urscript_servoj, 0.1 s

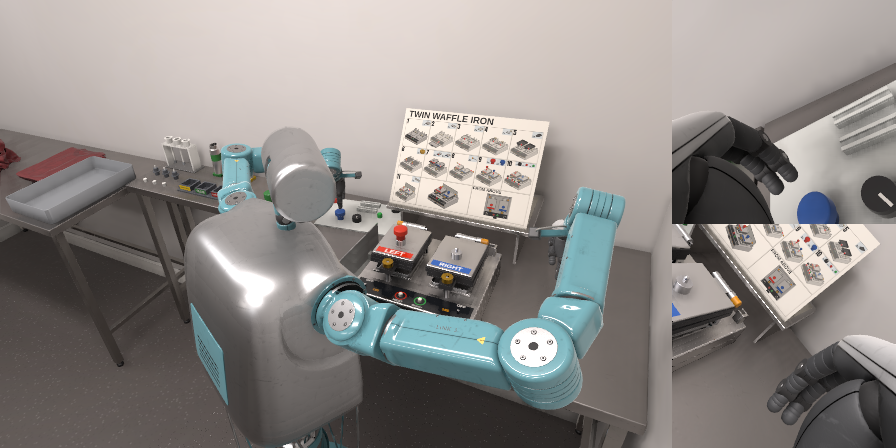R joints 138 71 -108 97 113 -72 -13, 494 -343 291, 0 0 -100, 77 64 0, 34, tips 15 22 125, 23 71 126, 6 71 125. L joints 106 73 -105 107 54 -83 93, 503 468 93, -2 -1 -100, -58 -81 2, 46, tips 16 -16 124, 24 -77 125, 7 -78 125. Torso joints 282. Base. Camera -252 -741 909, 43 72 -54, 82 -56 -9
servoj([2.4008, 1.2324, -1.8767, 1.6946, 1.9780, -1.2502, -0.2308]) # right
rq_move(164) # right
set_thumb([0.015, 0.022, 0.125]) # right
set_index([0.023, 0.071, 0.126]) # right
set_middle([0.006, 0.071, 0.125]) # right
servoj([1.8556, 1.2747, -1.8370, 1.8616, 0.9356, -1.4409, 1.6199]) # left
rq_move(132) # left
set_thumb([0.016, -0.016, 0.124]) # left
set_index([0.024, -0.077, 0.125]) # left
set_middle([0.007, -0.078, 0.125]) # left
set_torso([0.282])
set_base([0.000, 0.000, 0.0000])

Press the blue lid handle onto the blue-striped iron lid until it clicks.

servoj([2.4154, 1.2296, -1.8997, 1.6927, 1.9844, -1.2416, -0.2356]) # right
set_thumb([0.016, 0.022, 0.125]) # right
servoj([1.8329, 1.2769, -1.8388, 1.8083, 0.9291, -1.4086, 1.6090]) # left
set_index([0.024, -0.078, 0.125]) # left
set_torso([0.283])
set_base([0.000, 0.000, -0.0002])
